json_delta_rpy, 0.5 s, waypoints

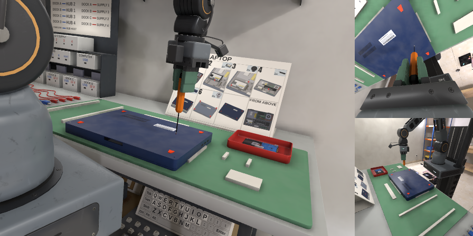R 459 20 178, 1 0 -100, -21 -98 -1, 18. Base. Camera -10 -317 257, 78 57 -27, 61 -78 12

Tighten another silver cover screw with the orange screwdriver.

{"arm": {"position": {"x": -39.3, "y": -30.9, "z": 0.0}, "rotation": {"roll": 0.0, "pitch": 0.1, "yaw": -3.4}, "grip": 0.10}, "base": {"forward": 0.3, "left": 0.0, "turn_left": 0.0}}
